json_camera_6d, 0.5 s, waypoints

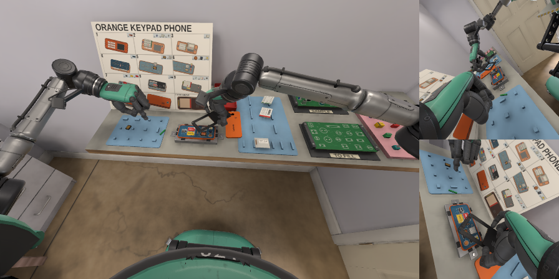R 14 -72 512, 4 62 78, -56 -63 53, 33, tips 16 15 109, 16 80 110, 6 45 62, -10 42 56, -22 42 50. L -222 -78 514, 40 57 72, -92 18 36, 0, tips 21 -44 80, 17 -48 125, 6 -44 74, -10 -40 66, -22 -39 60. Base. Head 5 46. Camera 430, -1 -60 -80
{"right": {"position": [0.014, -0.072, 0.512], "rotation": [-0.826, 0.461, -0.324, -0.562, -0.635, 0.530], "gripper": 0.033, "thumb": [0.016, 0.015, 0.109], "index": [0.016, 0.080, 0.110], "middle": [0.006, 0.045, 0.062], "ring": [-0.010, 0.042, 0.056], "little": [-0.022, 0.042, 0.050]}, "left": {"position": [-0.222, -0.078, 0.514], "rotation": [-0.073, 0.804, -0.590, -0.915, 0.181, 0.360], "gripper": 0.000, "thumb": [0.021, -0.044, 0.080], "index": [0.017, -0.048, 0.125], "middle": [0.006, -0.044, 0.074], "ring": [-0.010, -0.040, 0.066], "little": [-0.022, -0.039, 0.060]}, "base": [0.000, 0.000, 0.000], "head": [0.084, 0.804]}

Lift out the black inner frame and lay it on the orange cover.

{"right": {"position": [0.060, -0.089, 0.528], "rotation": [-0.388, 0.737, -0.553, -0.919, -0.268, 0.288], "gripper": 0.018, "thumb": [0.016, 0.027, 0.106], "index": [0.017, 0.067, 0.106], "middle": [0.006, 0.044, 0.063], "ring": [-0.010, 0.042, 0.056], "little": [-0.021, 0.041, 0.051]}, "left": {"position": [-0.222, -0.077, 0.514], "rotation": [-0.073, 0.804, -0.590, -0.915, 0.181, 0.360], "gripper": 0.000, "thumb": [0.021, -0.044, 0.080], "index": [0.017, -0.047, 0.125], "middle": [0.006, -0.044, 0.074], "ring": [-0.010, -0.040, 0.066], "little": [-0.022, -0.038, 0.060]}, "base": [0.000, 0.000, 0.000], "head": [0.084, 0.804]}
